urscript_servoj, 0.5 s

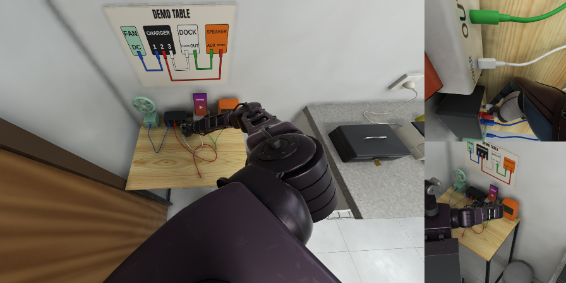R joints 43 42 -87 60 -144 0 53, 579 -248 888, 97 23 -10, -15 21 -97, 0, tips 9 34 104, 13 48 106, 6 37 53, -8 37 47, -19 35 43. Torso joints 856. Base. Head -42 60. Camera 99 -47 1560, 37 -33 -87, -67 -74 0
servoj([0.7421, 0.7381, -1.5136, 1.0502, -2.5139, -0.0078, 0.9270])
rq_move(255)
set_thumb([0.009, 0.034, 0.104])
set_index([0.013, 0.048, 0.106])
set_middle([0.006, 0.037, 0.053])
set_ring([-0.008, 0.037, 0.047])
set_little([-0.019, 0.035, 0.043])
set_torso([0.856])
set_base([0.000, 0.000, 0.0000])
set_head([-0.7409, 1.0517])

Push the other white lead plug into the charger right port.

servoj([0.7801, 0.7317, -1.5714, 1.0165, -2.4934, -0.0364, 0.9477])
set_thumb([0.015, 0.055, 0.094])
set_index([0.018, 0.023, 0.093])
set_middle([0.006, 0.037, 0.054])
set_little([-0.018, 0.035, 0.044])
set_head([-0.7387, 1.0506])
